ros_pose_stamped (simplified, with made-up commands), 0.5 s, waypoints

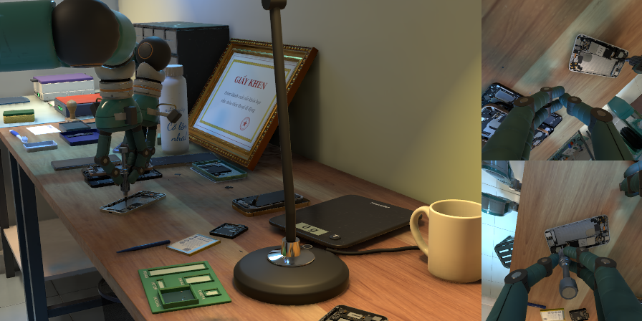R 496 -100 68, 0 -1 -100, 94 35 0, 4, tips 0 -11 145, 12 11 146, -12 11 146. L 555 29 49, -29 -12 -95, -70 -65 29, 0, tips 0 4 145, 12 -4 146, -12 -5 146. Base. Camera 172 -1256 391, 43 87 -25, 90 -45 -2
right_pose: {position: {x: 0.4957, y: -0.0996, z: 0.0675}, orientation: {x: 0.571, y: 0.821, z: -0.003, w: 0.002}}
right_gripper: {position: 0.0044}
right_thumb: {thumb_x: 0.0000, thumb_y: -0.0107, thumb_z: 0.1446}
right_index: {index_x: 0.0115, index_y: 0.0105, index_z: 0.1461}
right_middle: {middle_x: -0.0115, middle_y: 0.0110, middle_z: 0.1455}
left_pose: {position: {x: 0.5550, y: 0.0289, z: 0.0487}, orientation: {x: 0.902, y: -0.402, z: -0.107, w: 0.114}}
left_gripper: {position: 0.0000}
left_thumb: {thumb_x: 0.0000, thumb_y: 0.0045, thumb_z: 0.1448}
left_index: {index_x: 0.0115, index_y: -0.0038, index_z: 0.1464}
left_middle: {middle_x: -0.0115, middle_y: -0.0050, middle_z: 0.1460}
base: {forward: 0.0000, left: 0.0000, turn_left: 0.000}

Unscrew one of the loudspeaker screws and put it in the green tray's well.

right_pose: {position: {x: 0.4958, y: -0.0995, z: 0.0630}, orientation: {x: 0.571, y: 0.821, z: -0.003, w: 0.002}}
right_gripper: {position: 0.0000}
right_thumb: {thumb_x: 0.0000, thumb_y: 0.0092, thumb_z: 0.1346}
right_index: {index_x: 0.0115, index_y: -0.0054, index_z: 0.1390}
right_middle: {middle_x: -0.0115, middle_y: -0.0068, middle_z: 0.1374}
left_pose: {position: {x: 0.5551, y: 0.0290, z: 0.0486}, orientation: {x: 0.902, y: -0.402, z: -0.107, w: 0.114}}
left_thumb: {thumb_x: 0.0000, thumb_y: 0.0022, thumb_z: 0.1438}
left_index: {index_x: 0.0115, index_y: -0.0014, index_z: 0.1453}
left_middle: {middle_x: -0.0115, middle_y: -0.0040, middle_z: 0.1457}
base: {forward: 0.0002, left: 0.0000, turn_left: 0.000}
